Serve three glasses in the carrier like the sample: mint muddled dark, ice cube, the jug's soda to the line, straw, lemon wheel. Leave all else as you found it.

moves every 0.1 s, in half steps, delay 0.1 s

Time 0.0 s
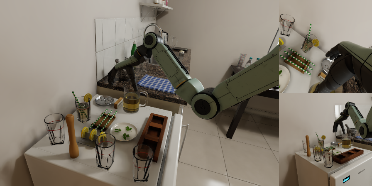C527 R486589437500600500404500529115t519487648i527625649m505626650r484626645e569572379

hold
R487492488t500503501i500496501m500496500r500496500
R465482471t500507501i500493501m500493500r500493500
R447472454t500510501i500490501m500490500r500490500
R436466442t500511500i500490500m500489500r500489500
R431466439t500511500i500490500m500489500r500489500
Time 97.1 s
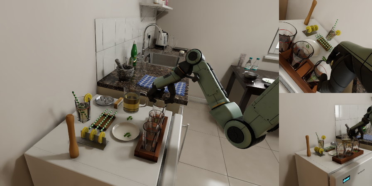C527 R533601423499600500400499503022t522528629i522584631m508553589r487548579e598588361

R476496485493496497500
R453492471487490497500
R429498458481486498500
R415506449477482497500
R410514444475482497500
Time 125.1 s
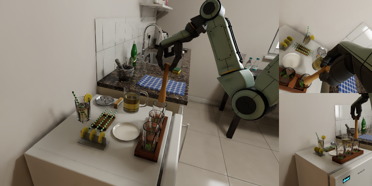C527 R534555422500600500411500545015t519538648i531570650m508573650r486552568e595559362

hold
hold
R500526498502506502500t502525491i498489496m499486493
R497552495504510501500t502530489i497486495m499483492
R499566494502508502500t502531488m499482492
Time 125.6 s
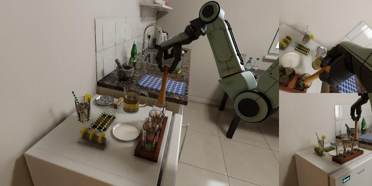C527 R534559422500600501412499548014t520538648i531570650m508573650r486552568e596560360

R502570498i497486495
R502572500502500502500t503531488
R500570500
R500562500500500502500
R500552498
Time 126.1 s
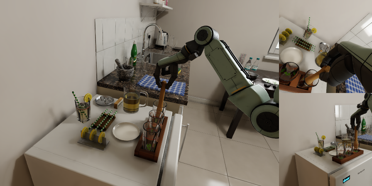C527 R534578422499600503413498549013t519538648i530569650m507573650r486552568e603563347

R502538498502500502500
R502528498
R500516500t502528490i498487495m500484492
R500514500t501523492i498489496m500486493r500500499
Rt502526491i498488496m500484493
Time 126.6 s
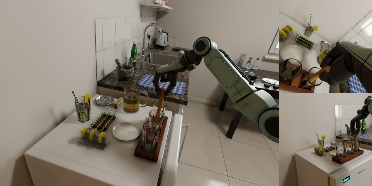C527 R534585421497600504413496549013t519539648i530569650m507573650r486552568e606563343

R500510500t502529489i498487495m500483492
R502496500t502531488i498486494
R502486498
R500494500i497487495
R500512500
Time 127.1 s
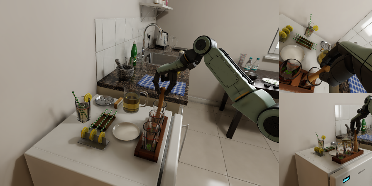C527 R534584421498600503413496549013t519538648i532568649m509573650r486552567e606563343

R500516500
R500512500
hold
R500510500
R500496500
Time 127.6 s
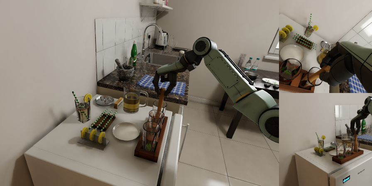C527 R534585422497600504413496549013t519538648i531568649m509573650r486552567e606563343

R500486498
R500496500
R502512500
R502516500t503531488m498482491r500500501
R500512500
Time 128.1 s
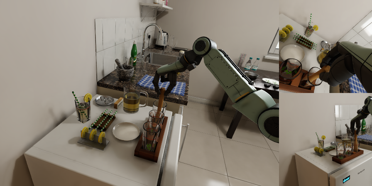C527 R534585422498600504413496549013t519538648i531568649m509573650r486552567e606563343

hold
R500510500
R500496500
R500486500
R500494500
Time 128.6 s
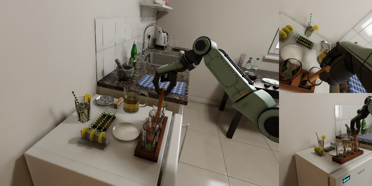C527 R534584421498600503413497549013t519538648i531569649m509573650r486552568e606563343

R502512498
R502518498
R500512500
hold
hold
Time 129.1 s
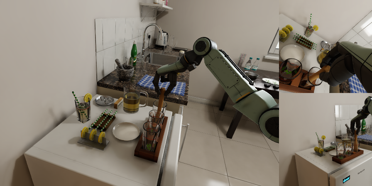C527 R534585421497600504413496549013t519538648i531569649m509573649r486552568e606563343

R500512500t504531488
hold
hold
R500496500498516498500t504529489i497488495
R498484500495534497500t504528490m498483493
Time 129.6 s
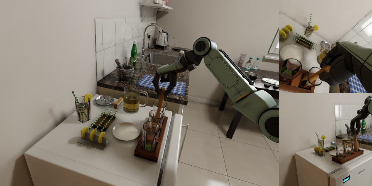C527 R534585421498600503414496551013t520538648i531569649m509573649r486552568e606563343

R496482501498538498500t503527491i497489496m498484493
R498492498500532500500t503526491
R502508498502506500500t502526491i498489496m500485493
R502518500502476500500
R502518502500464500500t502525491m500486493
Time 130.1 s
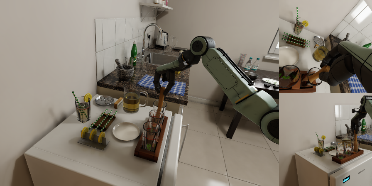C527 R533584421500600503425498566013t521538648i531569650m507572650r486552568e607563341

R500510502500462500500
R502508500500460498500t501525491
R502508500498460498500
R500508500498462500500
R500506500498464500500
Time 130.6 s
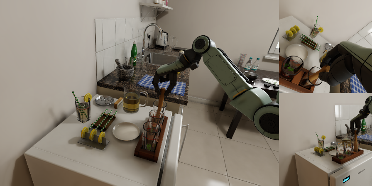C527 R534585421499600502406498535013t521538648i531569650m507572649r486552568e605563346

R502494500500476498500t500524492
R500484500500494498500
R498494500500516500500
R500512498500532500500
R500514498500538502500
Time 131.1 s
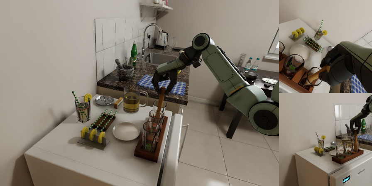C527 R534584422499600502405499531013t521538649i531569650m507572649r486552568e603562349

R500508500500538502500t499524491
R500508500500538500500
R498508500500538498500
R498508498500538500500
R500504498500536500500
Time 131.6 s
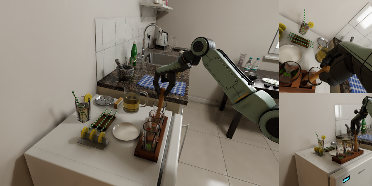C527 R533585422499600502422498563013t519538648i531568649m507572649r486552568e606563342

R502494498500522500500
R500484500500506500500
R500494502500486500500
R500512502500468498500
R502516500500462498500
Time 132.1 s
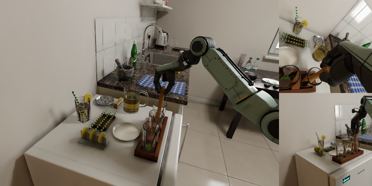C527 R533584422500600502426498567013t519538648i531568649m507572649r486552568e607563341

R502508500500462500500
R502508500500460500500
R500508500498460500500
R500506500498462500500
R502504500498464498500
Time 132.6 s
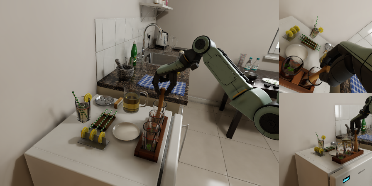C527 R534585421498600502406498535013t519538648i531568649m507572649r486552568e605563346

R502494500500478498500
R500484500500496500500
R498494500500516500500
R500512498498530500500
R500514498500536500500
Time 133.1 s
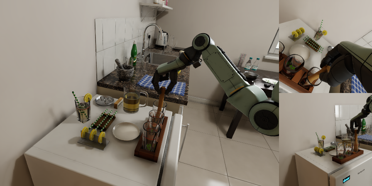C527 R534584422499600502405499530013t519538648i531568649m507572649r486552568e603562349

R500508498500540500500
R498508500500540500500
R498506500500538500500
R498506500500538500500
R500504498500536500500
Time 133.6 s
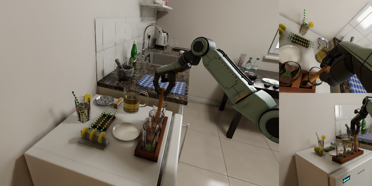C527 R533585422499600502422498563013t519538648i531568649m507572649r486552568e606563342

R500494498500522498500
R500478500
R500454502500494500500
R502436500500484500500
R502422500500476500500
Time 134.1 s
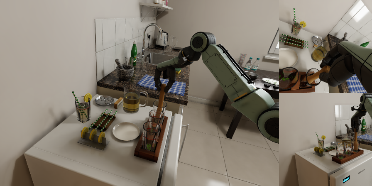C527 R533578421500600502428498570013t519538648i531568649m507572649r486552568e605563343

R500414500500474500500
R500412500500474500500
R499418494500474498500
R491444467498482498500
R483474440498492500500
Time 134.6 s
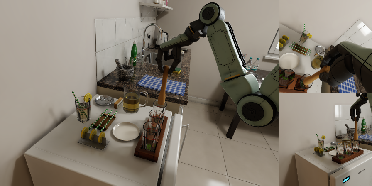C527 R533556420499600503414498552013t519538648i531568649m507572649r486552568e597561356

R479492421
R478498417
R480500429
R485502450
R492502475
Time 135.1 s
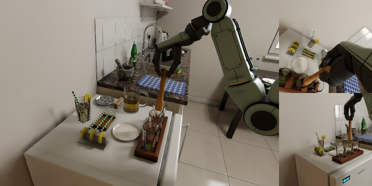C527 R528554400499600503413498550013t519538648i531568649m507572649r486552568e598562349

hold
hold
R498528498500498500500
R495558497502498502500
R496570499
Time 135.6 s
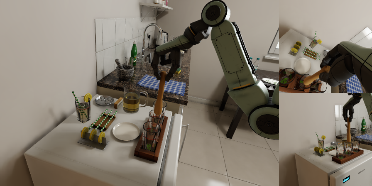C527 R527559398499600502413498549013t519538648i531568649m507572649r486552568e600562346

R496570501
R496564501
R498550500
R502534500
R508520498
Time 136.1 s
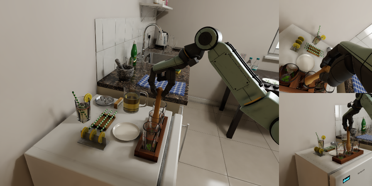C527 R526575398499600503413498549013t519538648i531568649m507572649r486552568e609563337

R511514495
R511512495
R506514499
R500518500
R494520501
